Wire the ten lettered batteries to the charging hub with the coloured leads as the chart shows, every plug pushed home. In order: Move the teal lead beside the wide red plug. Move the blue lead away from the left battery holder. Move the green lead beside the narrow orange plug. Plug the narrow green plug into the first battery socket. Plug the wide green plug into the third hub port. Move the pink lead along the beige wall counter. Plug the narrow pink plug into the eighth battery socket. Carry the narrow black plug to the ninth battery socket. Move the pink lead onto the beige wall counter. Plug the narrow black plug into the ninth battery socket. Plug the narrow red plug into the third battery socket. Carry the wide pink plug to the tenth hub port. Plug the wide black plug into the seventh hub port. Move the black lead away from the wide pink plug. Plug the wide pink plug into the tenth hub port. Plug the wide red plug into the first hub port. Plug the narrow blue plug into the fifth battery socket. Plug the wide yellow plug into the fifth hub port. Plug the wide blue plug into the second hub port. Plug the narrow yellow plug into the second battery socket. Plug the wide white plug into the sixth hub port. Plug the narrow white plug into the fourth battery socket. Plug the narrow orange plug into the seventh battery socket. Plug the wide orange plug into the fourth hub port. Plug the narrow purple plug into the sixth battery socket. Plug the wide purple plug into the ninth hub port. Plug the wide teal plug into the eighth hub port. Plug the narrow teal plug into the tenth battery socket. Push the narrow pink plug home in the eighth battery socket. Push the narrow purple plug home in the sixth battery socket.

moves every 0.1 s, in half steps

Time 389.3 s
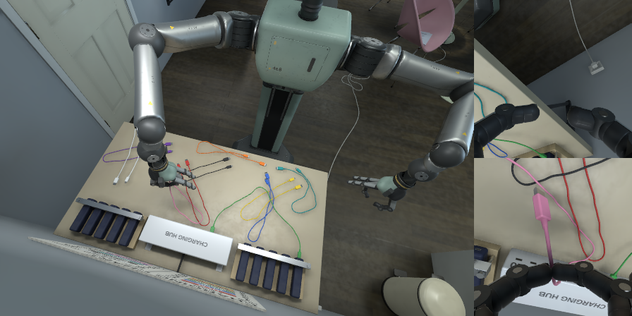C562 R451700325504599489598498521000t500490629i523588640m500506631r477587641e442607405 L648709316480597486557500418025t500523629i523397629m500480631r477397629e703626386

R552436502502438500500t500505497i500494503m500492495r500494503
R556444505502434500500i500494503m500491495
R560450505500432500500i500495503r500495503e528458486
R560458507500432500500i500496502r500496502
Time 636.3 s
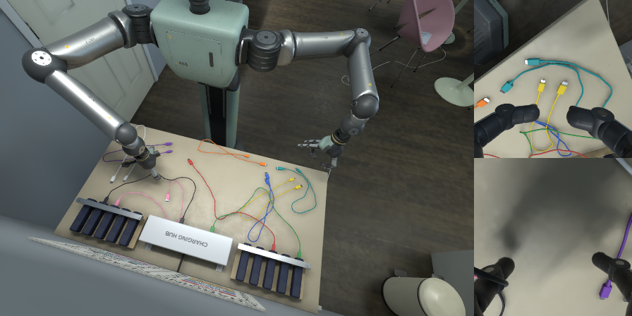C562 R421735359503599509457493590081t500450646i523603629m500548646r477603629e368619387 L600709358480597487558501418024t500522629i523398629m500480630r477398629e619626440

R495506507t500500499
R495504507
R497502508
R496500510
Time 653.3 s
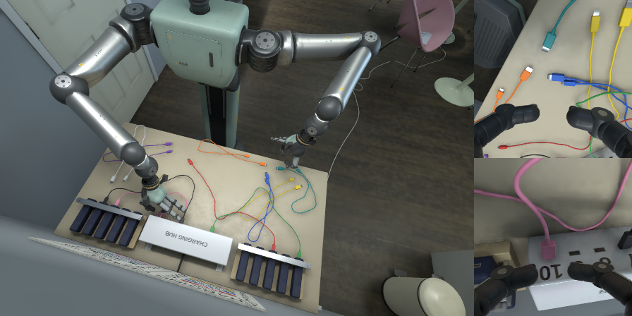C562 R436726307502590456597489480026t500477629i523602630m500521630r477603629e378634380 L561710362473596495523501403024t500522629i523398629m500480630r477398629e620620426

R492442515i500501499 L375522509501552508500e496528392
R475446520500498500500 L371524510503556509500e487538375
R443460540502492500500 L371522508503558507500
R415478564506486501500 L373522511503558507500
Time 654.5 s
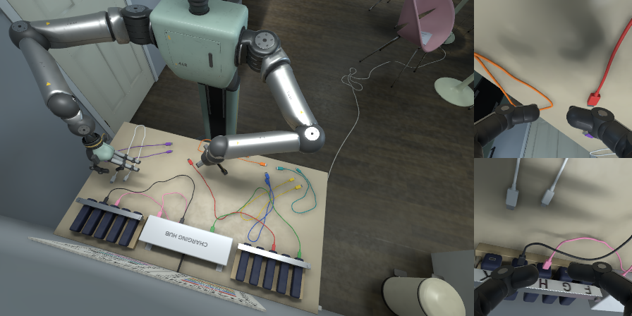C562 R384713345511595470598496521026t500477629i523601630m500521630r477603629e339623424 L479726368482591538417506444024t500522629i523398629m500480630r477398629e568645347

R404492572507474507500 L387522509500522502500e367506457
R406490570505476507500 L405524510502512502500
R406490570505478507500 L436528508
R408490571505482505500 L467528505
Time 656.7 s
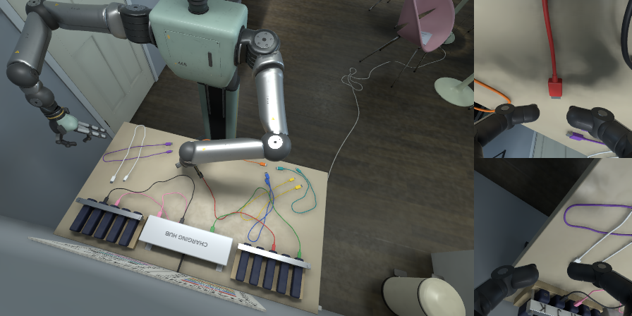C562 R346710374511597478590500543026t500477629i523601630m500521630r477603629e333626462 L460735370485591540413506451024t500522629i523398629m500480630r477398629e542649341

L508530499
L504532499500502500500
L504524501
L502512500
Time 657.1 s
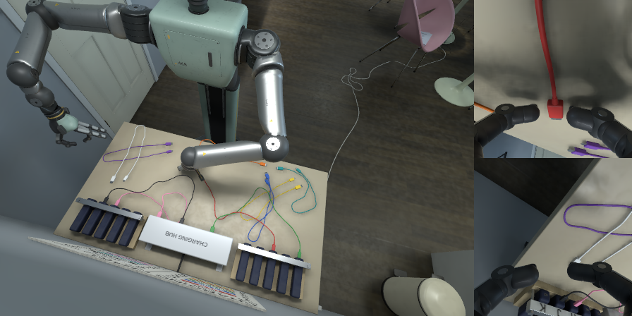C562 R346710374511597478590500543026t500477629i523601630m500521630r477603629e333626462 L461741369485590540412507452024t500522629i523398629m500480630r477398629e541652342

L502504502
hold
hold
hold
Lt500496500m500503500
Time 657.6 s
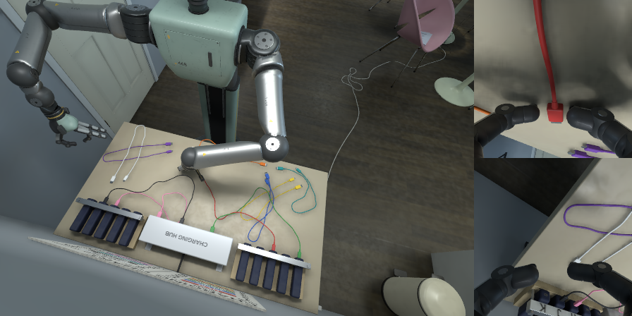C562 R346710374511597478590500543026t500477629i523601630m500521630r477603629e333626463 L461742369485590540412507452024t500522629i523398629m500480630r477398629e541653342

L502498502t500495500m500505500
hold
Lt500496500m500505500
L502500502t500497500m500505500
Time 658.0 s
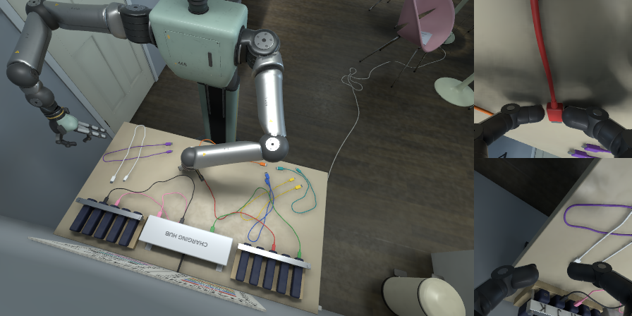C562 R346710374511597478590500543026t500477629i523601630m500521630r477603629e333626463 L461742370485590540412507452014t500517629i523398629m500485630r477398629e541653342

Lt500497500m500505500
Lt500502500m500505500
Lt500495497i500502502m500510495r500502502
Lt500488492i500504503m500519487r500506505
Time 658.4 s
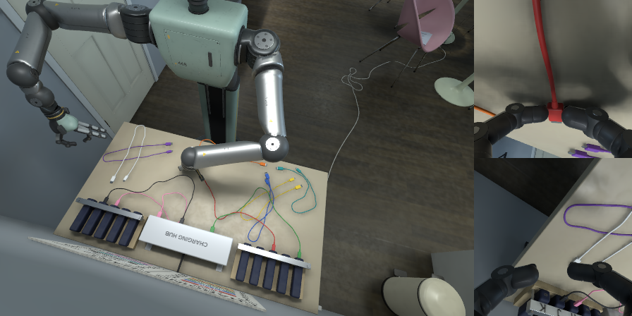C562 R346710374511597478590500543026t500477629i523601630m500521630r477603629e333626462 L461742370485590540412507452011t500517629i523398630m500488631r477398630e541653342

Lt500482488i500506505m500525480
Li500506505r500506505
Lt500481488i500506505m500526480r500506505
Li500506505r500506505
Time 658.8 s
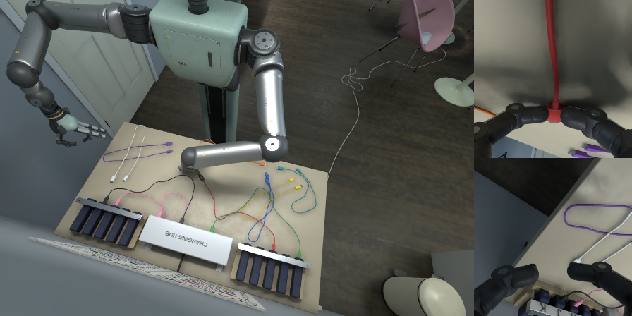C562 R346710374511597478590500543026t500477629i523601630m500521630r477603629e333626462 L461742370485590540412507452010t500516629i523402633m500489630r477405636e541653342

Li500506505r500507505
Li500506505m500527480
L502498502
Li500506505r500502501
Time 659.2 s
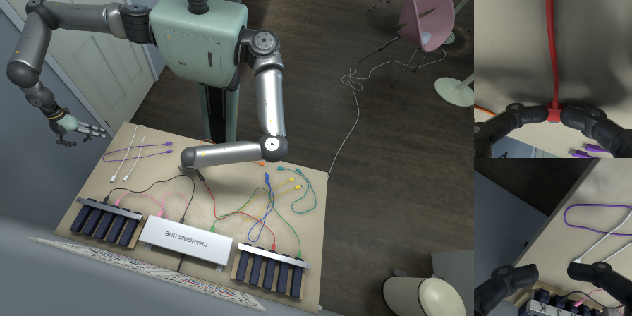C562 R346710374511597478590500543026t500477629i523601630m500521630r477603629e333626462 L461742370486591540412507452010t500516629i523403634m500488631r477411640e541653342

L500496502i500507505m500527479r500503501
L500496500i500508506r500503502
L502496500t500482487r500504502
Lr500505503
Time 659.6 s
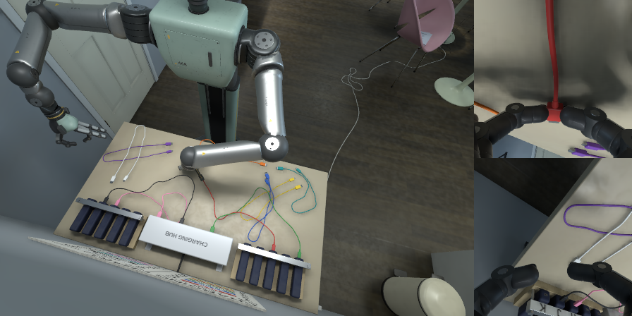C562 R346710374511597478590500543026t500477629i523601630m500521630r477603629e333626462 L461741370486590540412507452010t500516629i523408638m500488631r477415642e541652342

L502498500r500502501
Lr500502501
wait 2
Li500491492r500487492
Li500487489r500484490
Lr500486490
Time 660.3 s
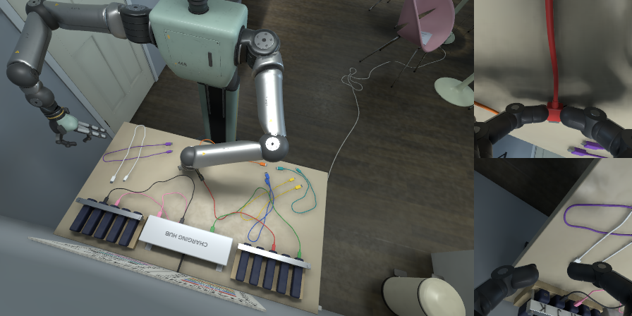C562 R346710374511597478590500543026t500477629i523601630m500521630r477603629e333626462 L461741369485591540412507452010t500516629i523404635m500488631r477408638e541652342

Li500490491r500492493
Li500498498r500494495
L502498502i500502502
Lr500494495
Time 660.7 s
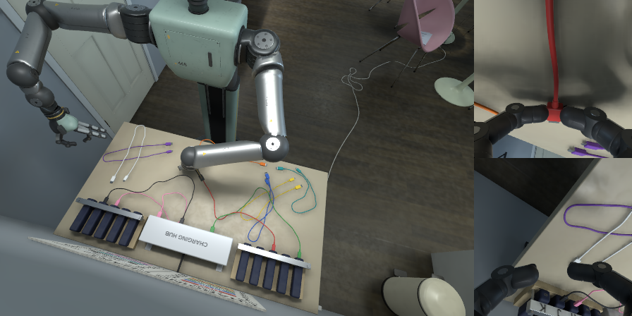C562 R346710374511597478590500543026t500477629i523601630m500521630r477603629e333626463 L461741370485590540412507452010t500516629i523398630m500488631r477402633e541652342

hold
hold
L508484511
L517472523
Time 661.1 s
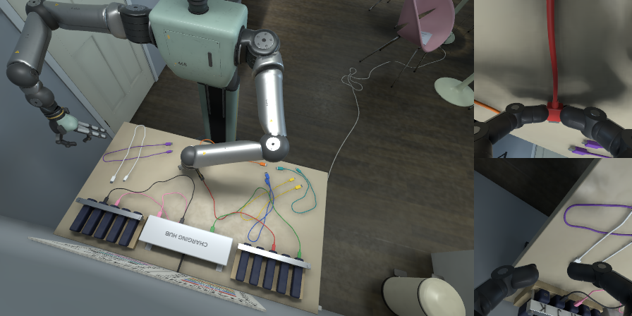C562 R346710374511597478590500543026t500477629i523601630m500521630r477603629e333626463 L461740371485590540412507452010t500516629i523399631m500488631r477399630e542652342

L525472532
L532480539
L538484544500498500500
L541484549502496500500
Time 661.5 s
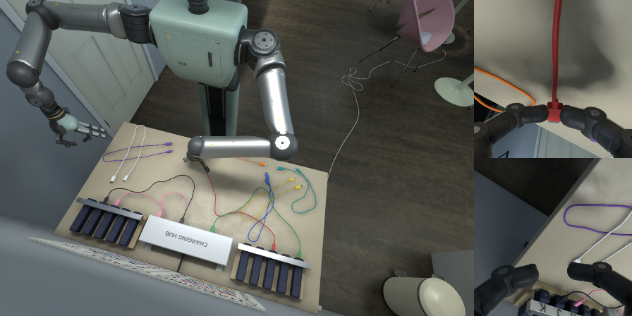C562 R346710374511597478590500543026t500477629i523601630m500521630r477603629e333626463 L468735379485591539413507451010t500516629i523399631m500488631r477398630e549651343

L543484549502492500500
L545484549500484500500
L531480535500464500500
L515472521502444500500e561498522
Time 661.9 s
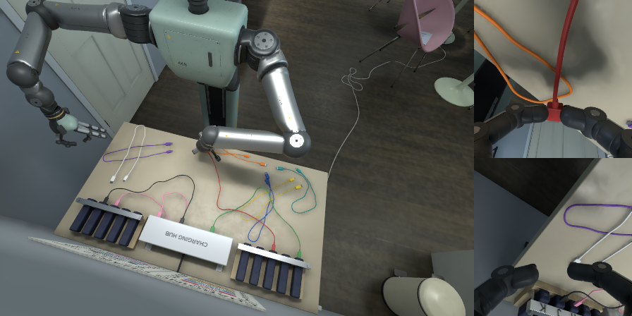C562 R346710374511597478590500543026t500477629i523601630m500521630r477603629e333626462 L476732388479591537421506439010t500516629i523399631m500488631r477398630e561652346

L499468506502432500500e552494518
L489468494502430500500e536496514
L486472486502430500500e524500512
L489476478500430500500e515496506
